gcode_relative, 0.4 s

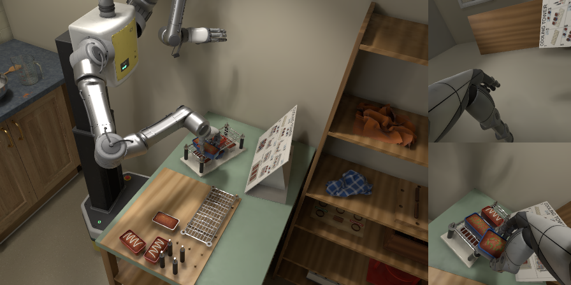R 561 -160 189, -1 0 -100, 32 95 0, 49, tips 13 17 134, 25 82 135, 6 83 135, -12 83 131. L 457 231 515, 31 88 -37, -92 18 -35, 104, tips 9 10 133, 25 -112 135, 6 -113 135, -11 -113 131. Camera 836 -1297 1245, -16 74 -66, 96 27 7

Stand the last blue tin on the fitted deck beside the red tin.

T1 G91 G1 X16.3 Y92.9 Z20.7 A0.0 B-0.1 C-5.3 S34.8
T1 M100 (thumb) -1.0 -0.1 0.1
T2 G91 G1 X-0.1 Y0.1 Z0.0
